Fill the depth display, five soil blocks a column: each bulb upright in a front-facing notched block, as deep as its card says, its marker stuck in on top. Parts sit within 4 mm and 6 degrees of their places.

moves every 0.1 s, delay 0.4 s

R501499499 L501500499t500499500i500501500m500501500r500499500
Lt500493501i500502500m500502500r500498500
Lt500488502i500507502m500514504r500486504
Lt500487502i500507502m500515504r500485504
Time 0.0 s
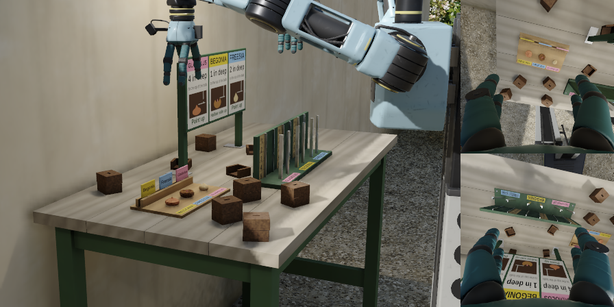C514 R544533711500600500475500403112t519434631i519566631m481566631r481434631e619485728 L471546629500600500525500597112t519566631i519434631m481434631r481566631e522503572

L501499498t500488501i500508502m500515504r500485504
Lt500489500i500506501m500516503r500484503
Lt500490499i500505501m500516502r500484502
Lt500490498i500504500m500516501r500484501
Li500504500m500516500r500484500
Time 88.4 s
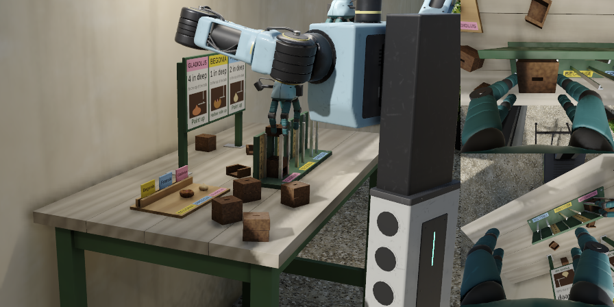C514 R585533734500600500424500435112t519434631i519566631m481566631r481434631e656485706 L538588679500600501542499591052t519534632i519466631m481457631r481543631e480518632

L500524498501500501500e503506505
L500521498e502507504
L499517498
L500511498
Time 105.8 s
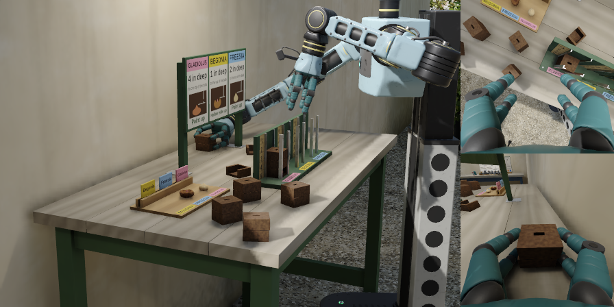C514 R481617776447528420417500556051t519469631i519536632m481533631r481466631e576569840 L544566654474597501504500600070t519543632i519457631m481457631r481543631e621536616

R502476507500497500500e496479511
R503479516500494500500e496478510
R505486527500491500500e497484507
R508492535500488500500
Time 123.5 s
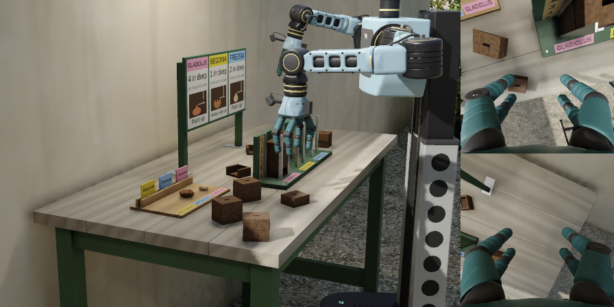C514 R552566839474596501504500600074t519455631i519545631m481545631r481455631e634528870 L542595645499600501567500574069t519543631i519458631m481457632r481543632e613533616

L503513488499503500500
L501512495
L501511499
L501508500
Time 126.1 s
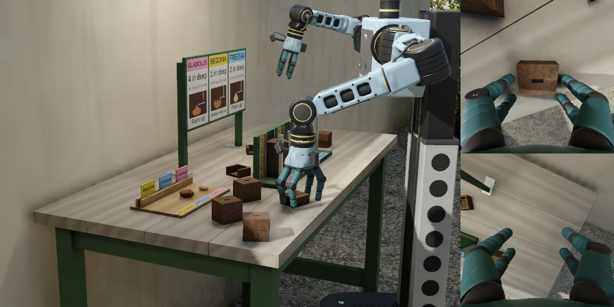C514 R552566839474597501504500600074t519455631i519545631m481545631r481455631e634528870 L544620624500600500577500564069t519542631i519458631m481457632r481543632e615535616

Lt499496499i500507499
Lt499495499i500509499
Lt500494498i500511498
Lt500493499i500512498
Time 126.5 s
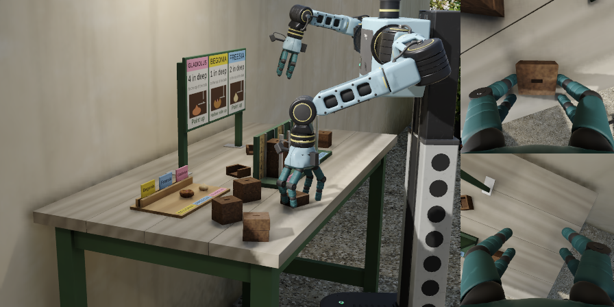C514 R552566839474597501504500600074t519455631i519545631m481545631r481455631e634528870 L544620624499600500577500564054t519534631i519465631m481457632r481543632e615535616

Lt501493499i500513498
hold
hold
L501494500
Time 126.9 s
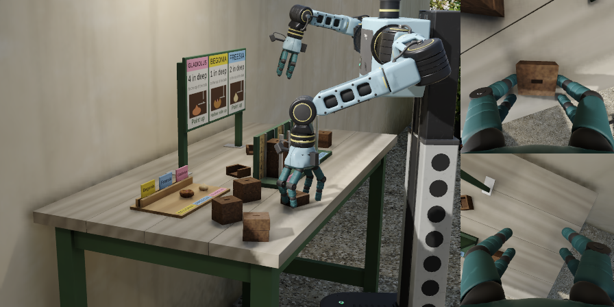C514 R552566839474597501504500600074t519455631i519545631m481545631r481455631e634528870 L544620624499600500577500564052t518533630i519466631m481457632r481543632e615535616

L501487501
L500474505500499500500
L500463512500497499500
L498452526499494499500
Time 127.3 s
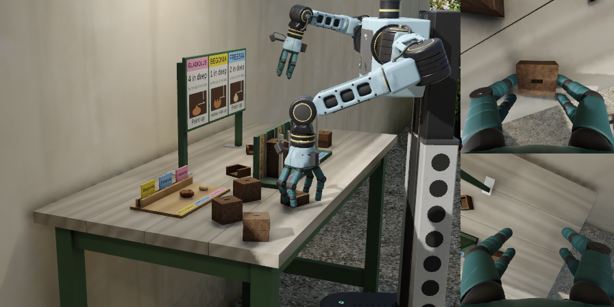C514 R552566839474597501504500600074t519455631i519545631m481545631r481455631e634528870 L544620624499600500577500564052t519533631i519466631m481457632r481543632e615535616

L496446538499491499500
L494442547499489499500
L494442552499488499500
L494447557499487498500
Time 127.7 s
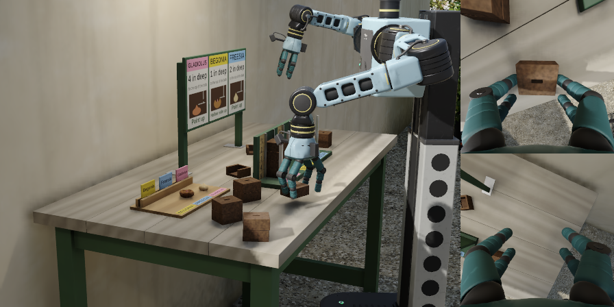C514 R552566838474597501504500600074t519455631i519545631m481545631r481455631e634528870 L544613625499600500576501565052t519533631i519466631m481457632r481543632e617535616

L494454562499486498500
L493465567499485498500e452484508
L492476570499484498500e447480512
L493486566499485498500e448478515
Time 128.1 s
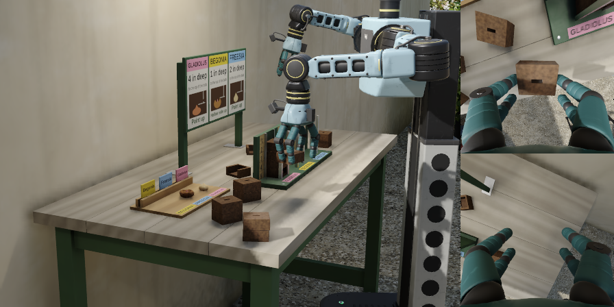C514 R552566839474597501504500600074t519455631i519545631m481545631r481455631e634528870 L542593640500600498568501573052t519533631i519466631m481457632r481543632e614534616

L494493557499487498500
L497497541500490499500
L498500527500493500500
L500505514
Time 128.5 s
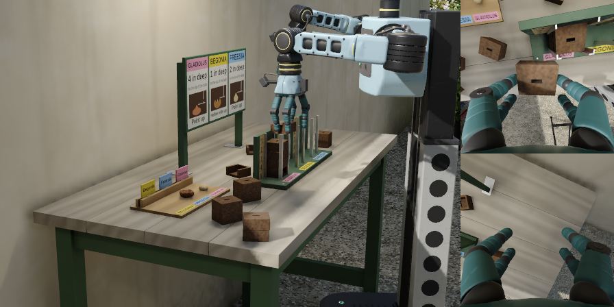C514 R552566839474597502504500600074t519455631i519545631m481545631r481455631e634528870 L540580662502600497554502584052t519533631i519466631m481457632r481543632e599529618

L501510506
L501511502
L501508500
L501505500
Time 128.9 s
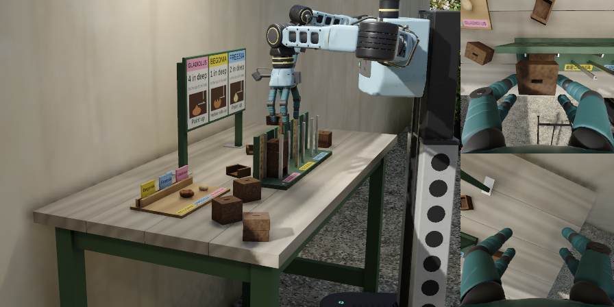C514 R552566839474597501504500600074t519455631i519545631m481545631r481455631e634528870 L538578678504600495542502591052t519533631i519466631m481457632r481543632e586524623

hold
L501501500
hold
hold
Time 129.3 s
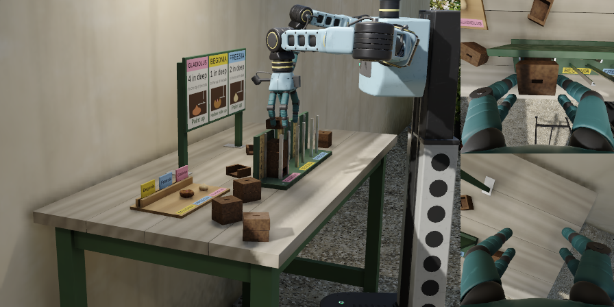C514 R552566839474596501504500600074t519455631i519545631m481545631r481455631e634528870 L538582680504600496541502591052t519533631i519466631m481457632r481543632e585524624

L501502499500501499500
L500504499
L500505499500501499500
L500505499
L501505499
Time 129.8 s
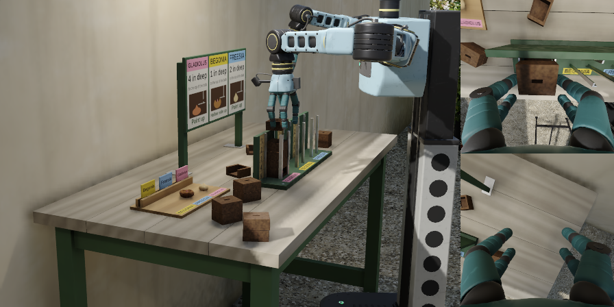C514 R552566839474596501504500600074t519455631i519545631m481545631r481455631e634528870 L538583680504600496542502591052t519533631i519466631m481457632r481543632e585524624

L501505499501500502500
L501505499502500504500
L501505500502500505500
L502505500502500505500
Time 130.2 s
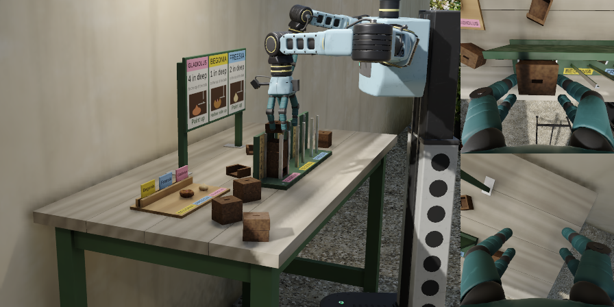C514 R552566839474597501504500600074t519455631i519545631m481545631r481455631e634528870 L537584680505600496542502591052t519533631i519466631m481457632r481543632e584525624

L502504499502500504500
hold
L501501499
hold
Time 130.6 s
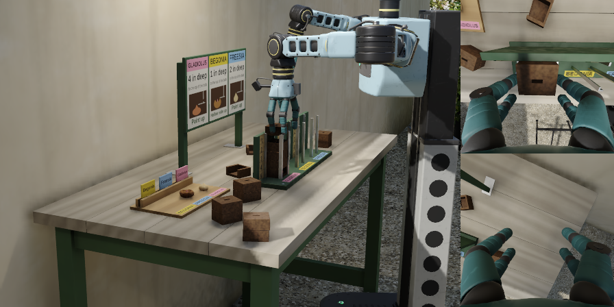C514 R552566839474596501504500600074t519455631i519545631m481545631r481455631e634528870 L537587680501600498542502591052t519533631i519466631m481457632r481543632e587526623

L501500500
hold
L501500500
L501505500
L501510500500500501500
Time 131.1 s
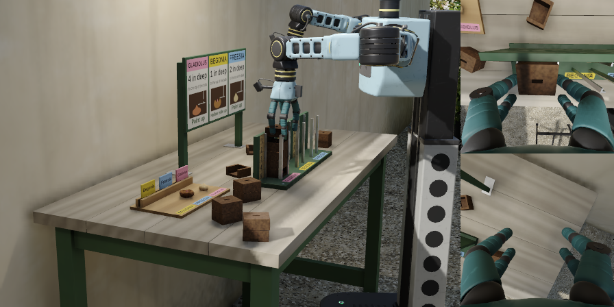C514 R552566839474597501504500600074t519455631i519545631m481545631r481455631e634528870 L538587680499600499542502591052t519533631i519466631m481457632r481543632e588527622

L501512500
L501510500
hold
hold
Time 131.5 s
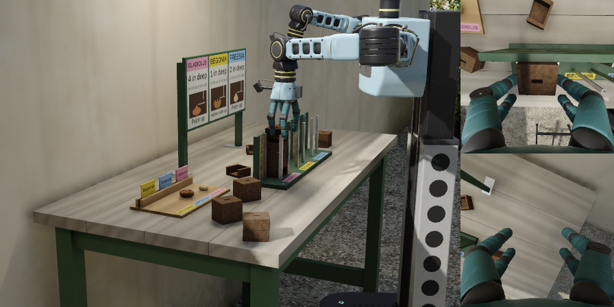C514 R552566839474596501504500600074t519455631i519545631m481545631r481455631e634528870 L538588680499600499542502591052t519533631i519466631m481457632r481543632e588527622

hold
L501500500t500509500i500491500m500491500r500510500
Lt500517499i500485499m500493500r500507500
Lt500524497m500487498r500513498
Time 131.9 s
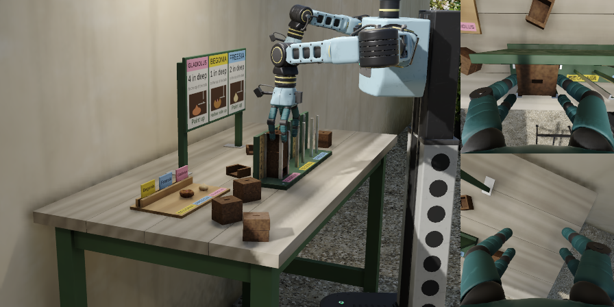C514 R552566839474596501504500600074t519455631i519545631m481545631r481455631e634528870 L538592680498600499542502591052t519533631i519466631m481457632r481543632e588528622

Lt500509500m500485497r500515497
Lt500497501i500500501m500485496r500515496
Lt500490502i500504501m500485496r500515496
Lm500487496r500513496
Lt500496500i500503500m500490496r500510496
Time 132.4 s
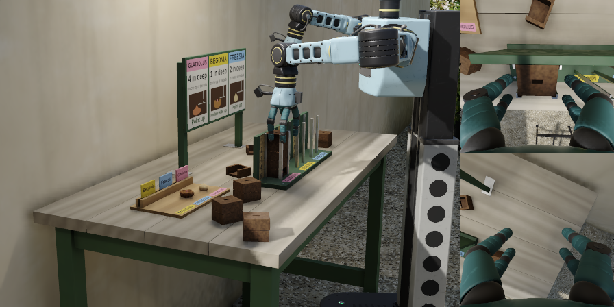C514 R552566839474597501504500600074t519455631i519545631m481545631r481455631e634528870 L537592680498600499542502591083t519552629i519454631m481447631r481553631e588528622

Lm500491497r500509497
Lm500493497r500507497
Lm500494498r500506498
Lm500494497r500506497
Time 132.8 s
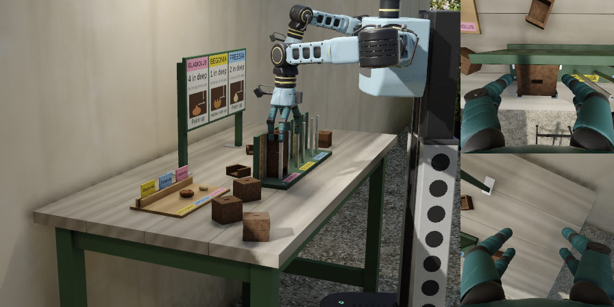C514 R552566839474596501504500600074t519455631i519545631m481545631r481455631e634528870 L538592680498600499542502591073t519544631i519456631m481430627r481570627e588528622

Lm500495498r500505498
L501499500m500495497r500505497
L501494500m500495498r500505498
L501487498m500496497r500505497
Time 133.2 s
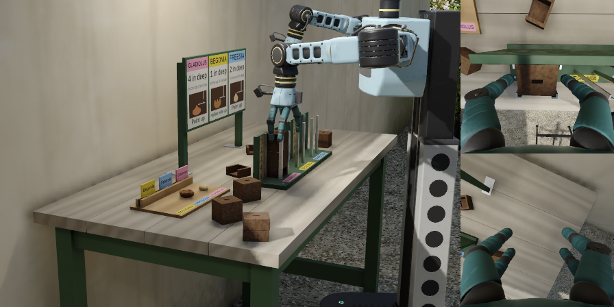C514 R552566839474596501504500600074t519455631i519545631m481545631r481455631e634528870 L538592680498600499542502591070t519543631i519457631m481422624r481578623e588528622

L502478490502501502500m500496498r500504497
L504471479504502505500m500496497r500505496
L507473460508504511500
L509482443511506515500m500496498
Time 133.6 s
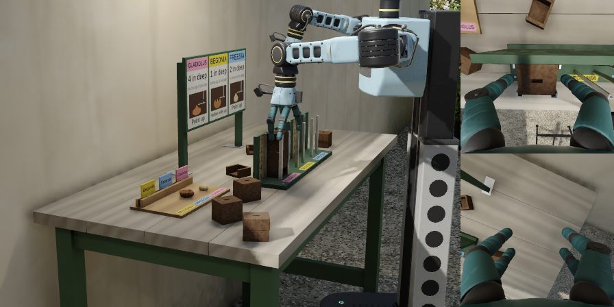C514 R552566839474597501504500600074t519455631i519545631m481545631r481455631e634528870 L538591680498600499542502591070t519543631i519457631m481416621r481584621e588528622

L511501431512507518500r500502499
L511519428512507519500m500497497r500502499e593532504
L511531430511507520500m500498498r500502499e582530514
L510534433511507520500e566528519
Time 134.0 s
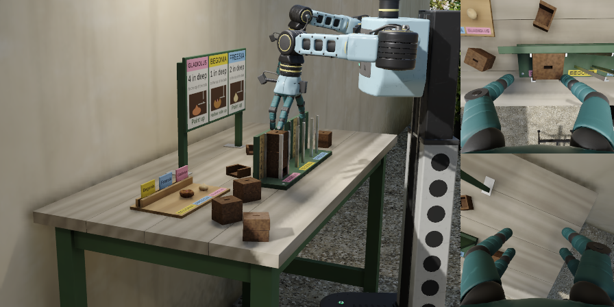C514 R552566839474597501504500600074t519455631i519545631m481545631r481455631e634528870 L539581669487599508546499589070t519543631i519457631m481411618r481589617e606531617

L509531440509506518500e548521518
L508526449507504515500e530516514
L506519464505503511500e518513510
L504513476503502508500e509509506
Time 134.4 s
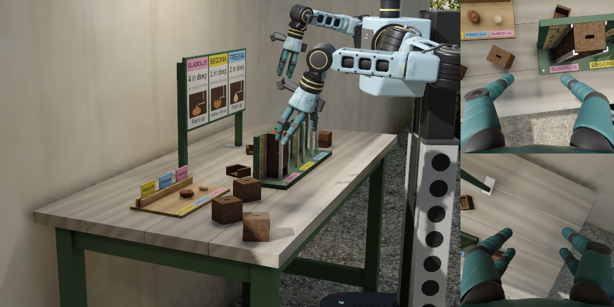C514 R552566839474596501504500600074t519455631i519545631m481545631r481455631e634528870 L541589645467591525554497584070t519543631i519457631m481408615r481592615e635541619

L502506488
L501502495
hold
hold
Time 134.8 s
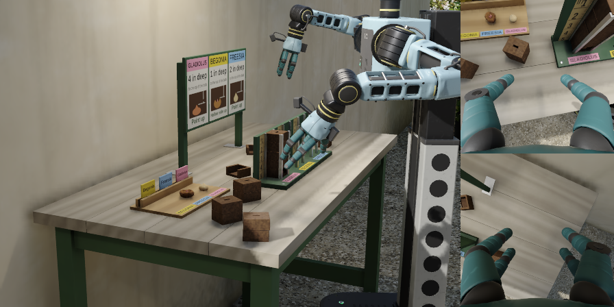C514 R552566838474596501504500600074t519455631i519545631m481545631r481455631e634528870 L543597630455582534559499581070t519543631i519457631m481408615r481592615e643546624

hold
B499505496
B498515490
B496526482
B494536475
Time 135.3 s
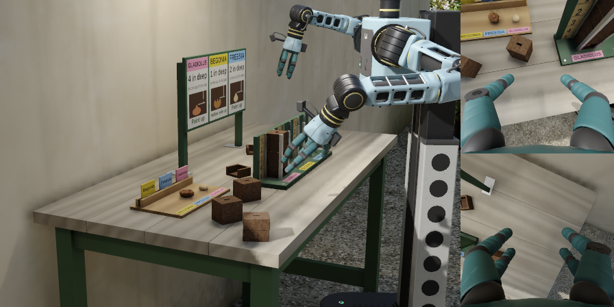C514 R552566839474596501504500600074t519455631i519545631m481545631r481455631e634528870 L543597629454582534559500581070t519543631i519457631m481408615r481592615e644547624

B493545469
B492553464
R501499499 B492559460
B491563456
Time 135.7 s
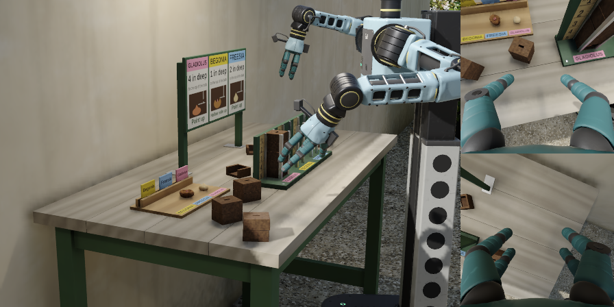C514 R555566837474597502507500600074t519455631i519545631m481545631r481455631e638528865 L541597627454582535561500579070t519543631i519457631m481408615r481592615e641547618

B491566454
B491567454
B491566455
B492562457
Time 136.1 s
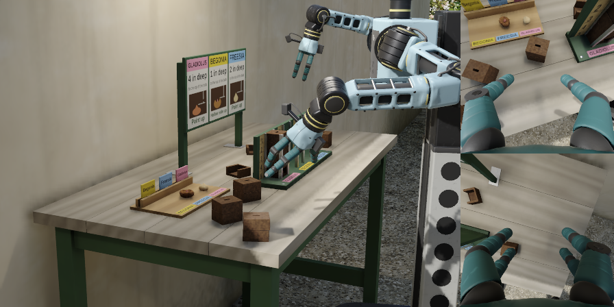C514 R567566822474596505517500599074t519455631i519545631m481545631r481455631e652528843 L532597615458582539569500573070t519543631i519457631m481408615r481592615e631547597

B492558460
B493551465
B493543470
B495534476
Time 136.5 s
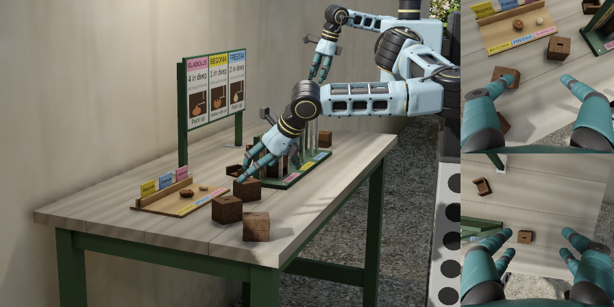C514 R580566802475596508530500596074t519455631i519545631m481545631r481455631e667528812 L518597602464582545578500563070t519543631i519457631m481408615r481592615e613547571

B496524483
B498513491
hold
hold
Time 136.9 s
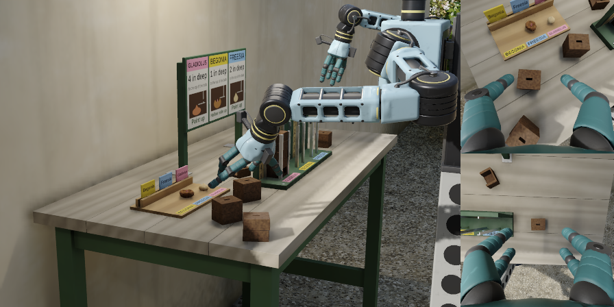C514 R589565784476596511540499592074t519455631i519545631m481545631r481455631e677528782 L504598592469582549584500554070t519543631i519457631m481408615r481592615e595547550

hold
hold
hold
L500504499
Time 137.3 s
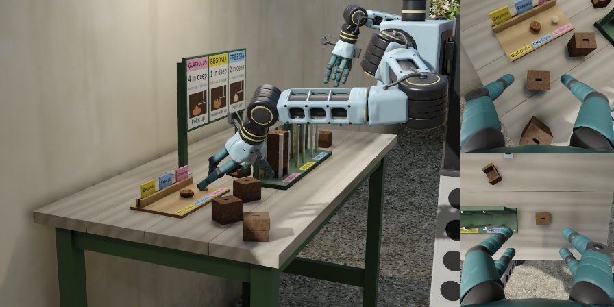C514 R590566781476596512542500591074t519455631i519545631m481545631r481455631e678528778 L501597591470582549586500552070t519543631i519457631m481408615r481592615e592547547

L500508501
L500515503
L500520503
L499519502
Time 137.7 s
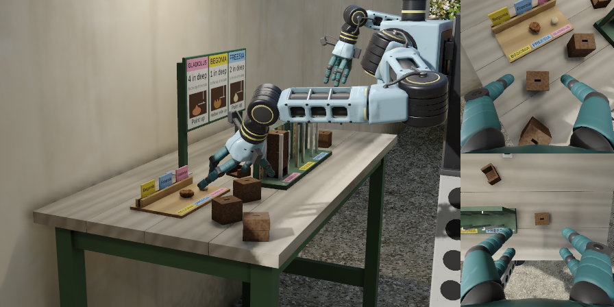C514 R590566781476596511542500591074t519455631i519545631m481545631r481455631e678528779 L501597591470582549585500552070t519543631i519457631m481408615r481592615e592547548

L499515501
L500513501
L501512501
L501511500e499504501
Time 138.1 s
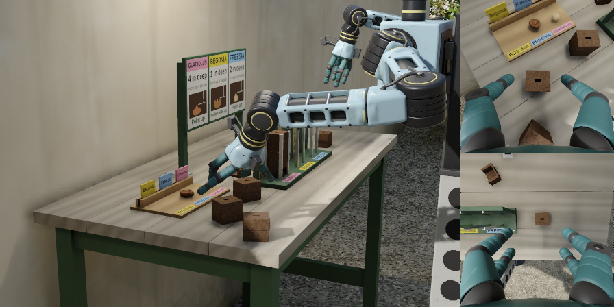C514 R590566781476596511542500591074t519455631i519545631m481545631r481455631e678528779 L501603592470582549586500552070t519543631i519457631m481408615r481592615e591546547

L501508500
L501505500
L501503500
hold
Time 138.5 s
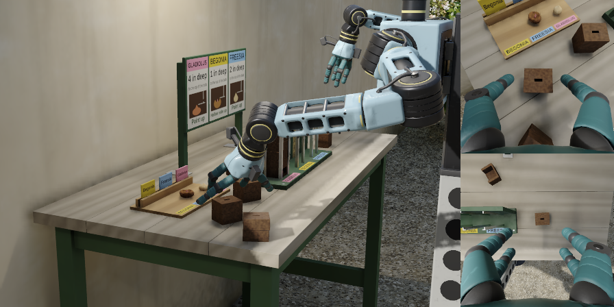C514 R590566781476596511542500591074t519455631i519545631m481545631r481455631e678528779 L501607592470582549586500552070t519543631i519457631m481408615r481592615e590546547

hold
hold
L500504501
L500508502
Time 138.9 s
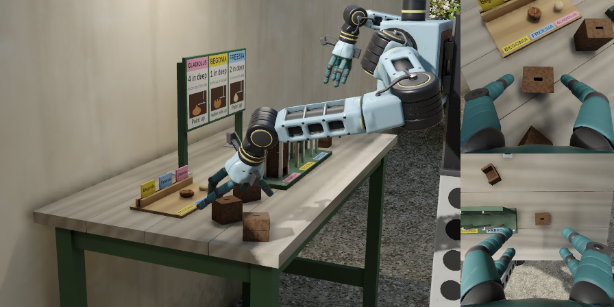C514 R590566781476596511542500591074t519455631i519545631m481545631r481455631e678528779 L501610592470582549585500552070t519543631i519457631m481408615r481592615e589547548

L500511502500501500500
L500511501
L501510500
L500508500
L501506500
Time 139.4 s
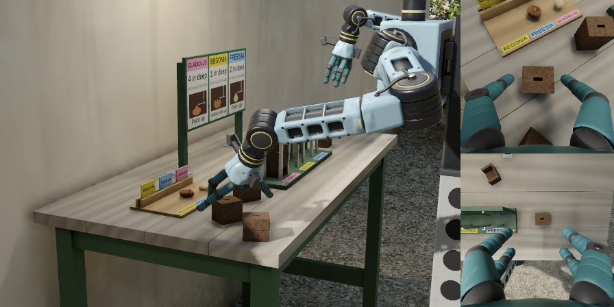C514 R590566781476596511542500591074t519455631i519545631m481545631r481455631e678528779 L500611593470582549586500552070t519543631i519457631m481408615r481592615e588547548

L501504501
L501502500
hold
hold
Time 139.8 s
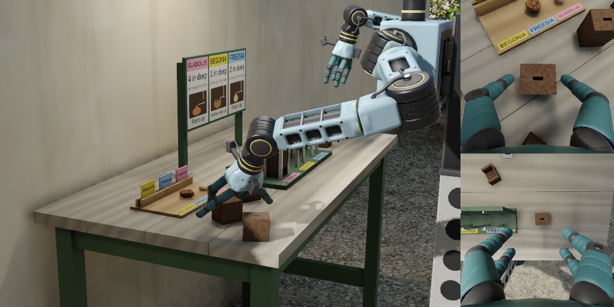C514 R590566781476596511542500591074t519455631i519545631m481545631r481455631e678528779 L500615593471582550586500551070t519543631i519457631m481408615r481592615e587547548

hold
Lt500490500i500510500
hold
Li500509500
hold
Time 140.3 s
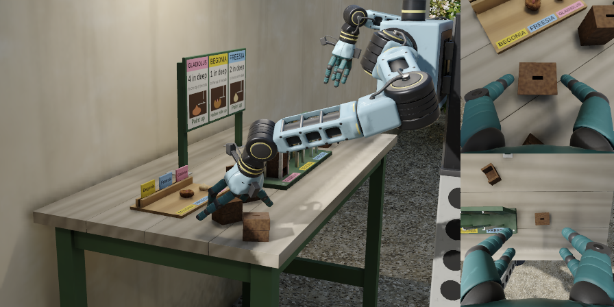C514 R590566781476596511542500591074t519455631i519545631m481545631r481455631e678528779 L500616593471582549586500551070t519543631i519457631m481408615r481592615e587547548

Lt499497501i500505500
Lt499495501i500507499
Lt499494501i500509499
Lt500493500i500511498
Lt500493499i500513498
Lt501493497i500514498
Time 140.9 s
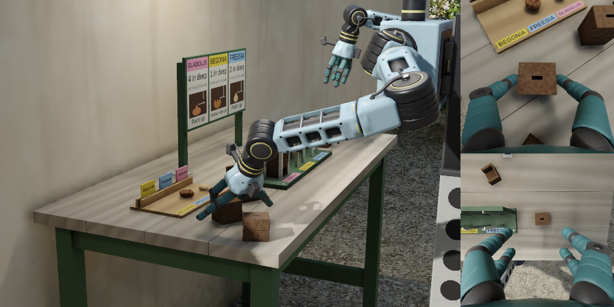C514 R590566781476596511542500591074t519455631i519545631m481545631r481455631e678528779 L500616593471582549586500551053t519534631i519465631m481408615r481592615e587547548

hold
hold
hold
L501493500
L501486502500499500500
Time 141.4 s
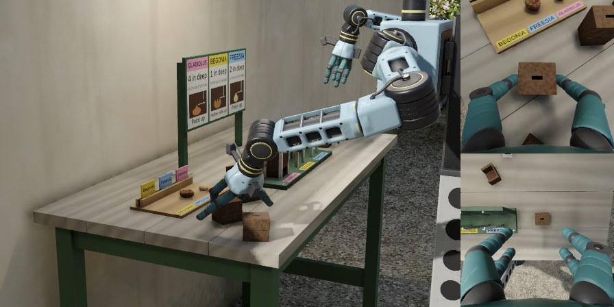C514 R590566781476596511542500591074t519455631i519545631m481545631r481455631e678528779 L501616593471582550586500551052t518533632i519466631m481408615r481592615e587547548

L502475513500497500500e506497499
L504468527499495500500e505496499
L507465548499491499500e499492498
L510466564499488499500e487490499
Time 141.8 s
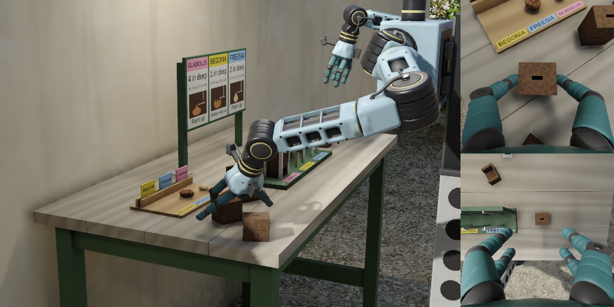C514 R590566781476596511542500591074t519455631i519545631m481545631r481455631e678528779 L500616593471582549586500551051t519533630i519466631m481408615r481592615e587547548

L511468575499486499500e474488499
L511468578499486499500e459489502
L512468578500485499500e444486508
L512468578500485499500
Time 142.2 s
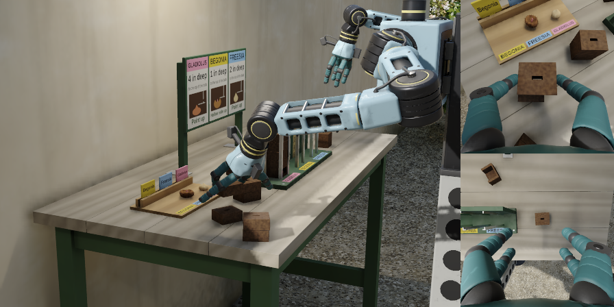C514 R590566781476596512542500591074t519455631i519545631m481545631r481455631e678528779 L501606600468583547583500556051t519533630i519466631m481408615r481592615e589546547

L515470578500485499500
L518472578500486499500
L525477578500487499500e414450561
L533481576500489499500
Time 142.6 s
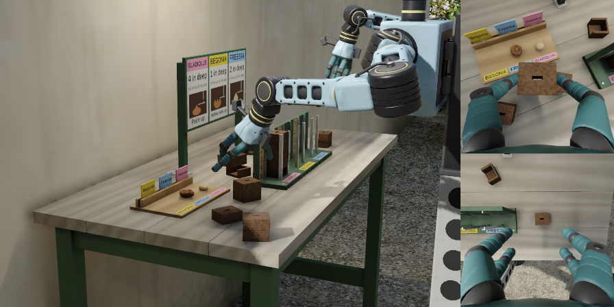C514 R590566781476596512542500591074t519455631i519545631m481545631r481455631e678528779 L506593630461584538570500571051t519534630i519466631m481408615r481592615e569539549

L541488573500491499500
L548492571501493499500
L551496569501495499500e464475601
L553497568501495499500e477482602
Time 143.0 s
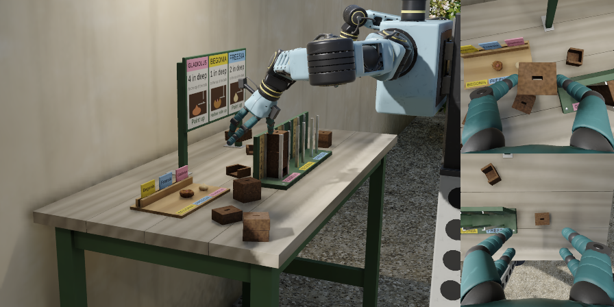C514 R590566781477597512542499591074t519455631i519545631m481545631r481455631e678528779 L512584657457585530557501582051t519534630i519466631m481408615r481592615e539523569

L553498567501496499500e492489603
L553498565501496499500e504496597
L548498559501496499500
L541498550501497499500
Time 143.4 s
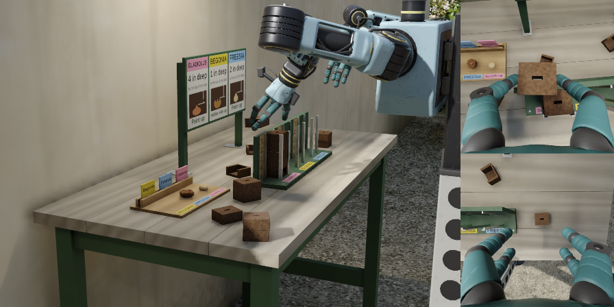C514 R590566781476597512542499591074t519455631i519545631m481545631r481455631e678528779 L528582682455585525550501587051t519534630i519466631m481408615r481592615e524513604

L530499536501498499500
L520500523501499499500
L509504511
L503508504
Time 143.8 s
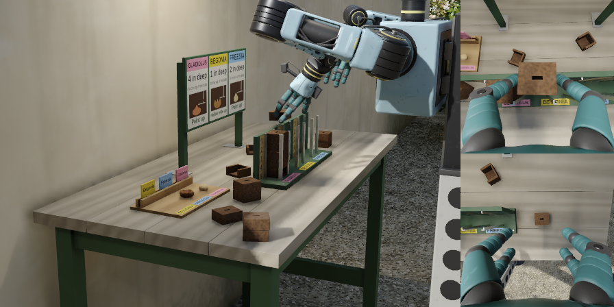C514 R590566782477597511542500591074t519455631i519545631m481545631r481455631e678528779 L543581702454586523545501589051t519534630i519466631m481408615r481592615e526512630

L501510500
L500508499
L500505499
L500503499
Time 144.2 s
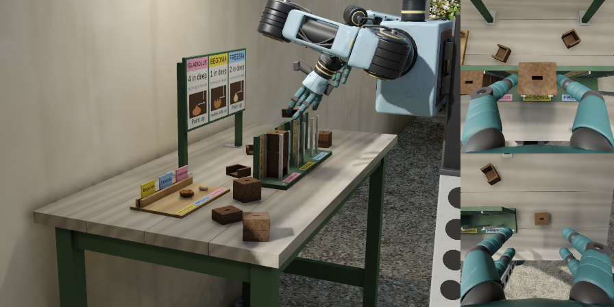C514 R590566782476597511542500591074t519455631i519545631m481545631r481455631e678528779 L552581712454586522543500590051t519534630i519466631m481408615r481592615e530513643

hold
hold
hold
hold
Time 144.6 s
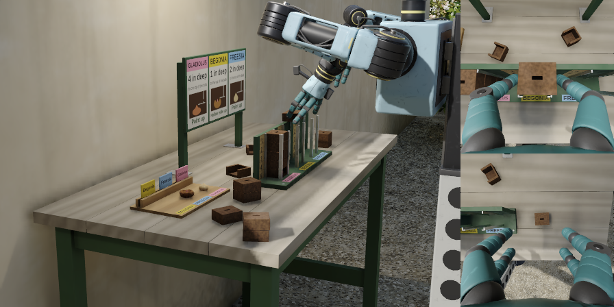C514 R590566781476596511542500591074t519455631i519545631m481545631r481455631e678528779 L552585713454586522543500590051t519534630i519466631m481408615r481592615e530514644

hold
L501499498
hold
hold
L500499498
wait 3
L502501496499499500500
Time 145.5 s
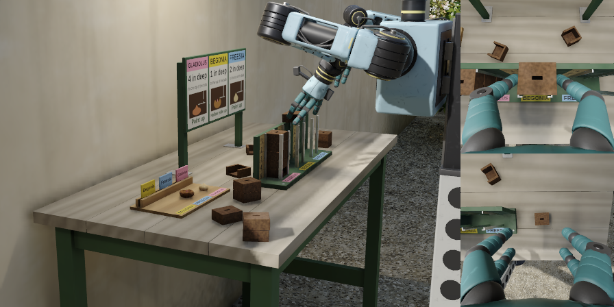C514 R590566781476596511542500591074t519455631i519545631m481545631r481455631e678528779 L552585712454586522543500590051t519534630i519466631m481408615r481592615e530515644

L503502494498499500500
L503504494
L502505496
L500505498500500501500
L499505499501500502500
L500505499502500503500
